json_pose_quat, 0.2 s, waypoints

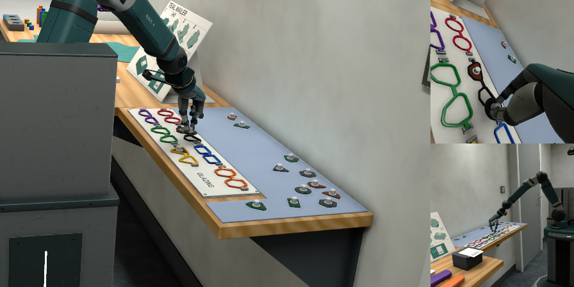R 363 -457 52, 1 -3 -100, 54 -84 4, 2, tips 15 34 124, 16 58 126, 7 44 63. Base. Camera -1362 196 653, 87 -37 -33, -35 -93 11
{"arm": {"position": [0.363, -0.457, 0.052], "rotation": [0.018, 0.960, 0.280, 0.002], "gripper": 0.002, "thumb": [0.015, 0.034, 0.124], "index": [0.016, 0.058, 0.126], "middle": [0.007, 0.044, 0.063]}, "base": [0.000, 0.000, 0.000]}

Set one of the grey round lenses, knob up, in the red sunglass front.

{"arm": {"position": [0.420, -0.463, 0.052], "rotation": [0.023, 0.949, 0.314, 0.006], "gripper": 0.000, "thumb": [0.016, 0.042, 0.122], "index": [0.017, 0.051, 0.123]}}
